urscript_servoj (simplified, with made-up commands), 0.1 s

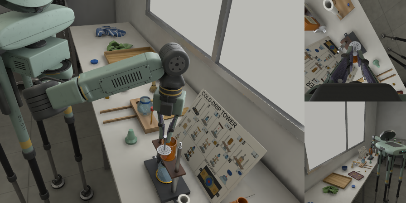R joints 56 115 -75 82 -69 109 -66, 740 -102 282, 1 -5 -100, -99 -14 0, 11. Torso joints 610. Base. Camera 903 -628 785, -31 76 -57, 92 40 4
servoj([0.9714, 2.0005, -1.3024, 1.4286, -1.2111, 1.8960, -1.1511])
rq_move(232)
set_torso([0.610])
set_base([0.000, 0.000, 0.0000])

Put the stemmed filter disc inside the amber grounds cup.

servoj([0.9301, 2.0133, -1.3042, 1.4417, -1.1679, 1.8775, -0.9810])
rq_move(238)
set_base([0.000, 0.000, 0.0002])
